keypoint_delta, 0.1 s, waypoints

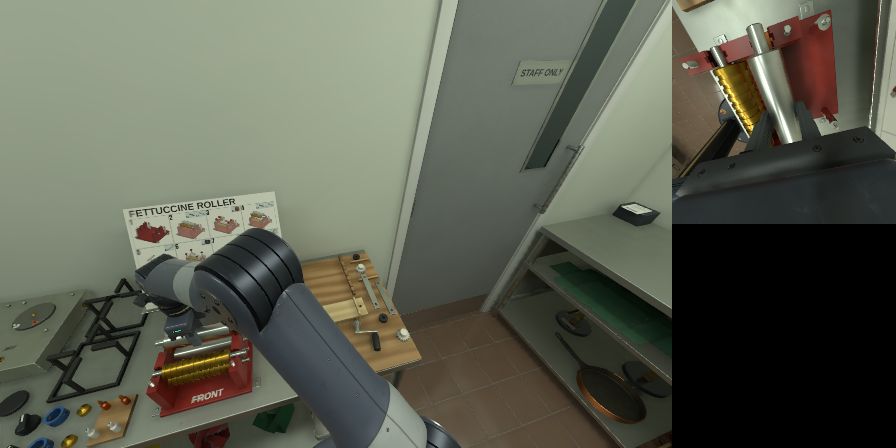R -357 603 339, 0 100 0, -26 0 96, 35. Base. Camera 748, 0 59 81, 100 0 0

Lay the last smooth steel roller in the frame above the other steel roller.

R500503500498500508502500491 B500500500
